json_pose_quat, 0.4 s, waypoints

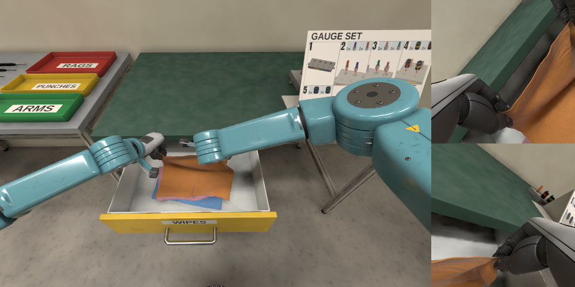R 545 -36 819, 13 0 -99, 82 -57 10, 0, tips 13 46 124, 22 51 126, 4 46 122. L 544 183 816, 18 -1 -98, -95 25 -17, 0, tips 13 -44 124, 23 -50 126, 3 -47 124. Base. Head 0 49. Camera 166 0 1312, 66 0 -75, 0 -100 0
{"right": {"position": [0.545, -0.036, 0.819], "rotation": [0.029, 0.884, 0.464, 0.056], "gripper": 0.000, "thumb": [0.013, 0.046, 0.124], "index": [0.022, 0.051, 0.126], "middle": [0.004, 0.046, 0.122]}, "left": {"position": [0.544, 0.183, 0.816], "rotation": [0.066, -0.608, 0.789, -0.059], "gripper": 0.000, "thumb": [0.013, -0.044, 0.124], "index": [0.023, -0.050, 0.126], "middle": [0.003, -0.047, 0.124]}, "base": [0.000, 0.000, 0.000], "head": [0.000, 0.850]}

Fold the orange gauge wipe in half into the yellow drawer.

{"right": {"position": [0.522, -0.034, 0.798], "rotation": [0.013, 0.885, 0.464, 0.032], "thumb": [0.019, 0.073, 0.110], "index": [0.019, 0.029, 0.115], "middle": [0.005, 0.041, 0.120]}, "left": {"position": [0.522, 0.184, 0.795], "rotation": [0.043, -0.610, 0.790, -0.041], "thumb": [0.018, -0.070, 0.110], "index": [0.018, -0.029, 0.115], "middle": [0.005, -0.040, 0.119]}}
